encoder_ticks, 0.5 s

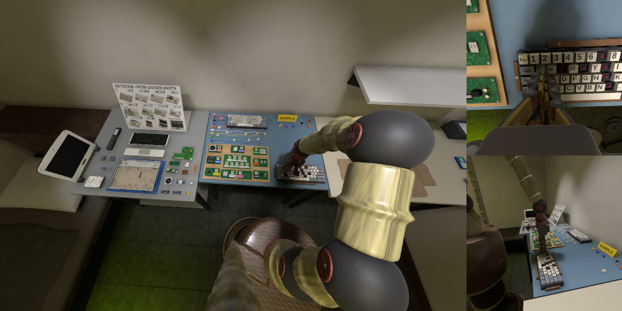R joints -13 10 46 101 1 23 -12, 472 101 49, 0 0 -100, 41 -91 0, 0. Torso joints 248. Base. Camera 32 222 919, 40 21 -89, 46 -89 0
1904,2160,2573,3192,2054,2314,1913,0,248,0,0,2048

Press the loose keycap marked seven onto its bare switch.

1861,2175,2539,3152,2051,2372,1869,26,249,0,0,2048
